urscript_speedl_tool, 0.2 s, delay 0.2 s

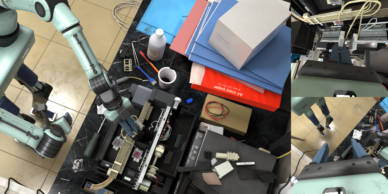R -200 1213 411, -6 83 56, 84 -26 47, 72. L 54 1287 415, 51 70 -50, 71 0 71, 11. Camera 1478, 7 92 39, 100 -8 0

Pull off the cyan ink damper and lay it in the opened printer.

speedl(in_tool([-0.079, 0.047, 0.039, -0.34, 0.37, 0.48]), a=5) # right
rq_move(60) # right
speedl(in_tool([0.038, -0.049, -0.041, 0.53, 0.00, 0.55]), a=5) # left
rq_move(234) # left
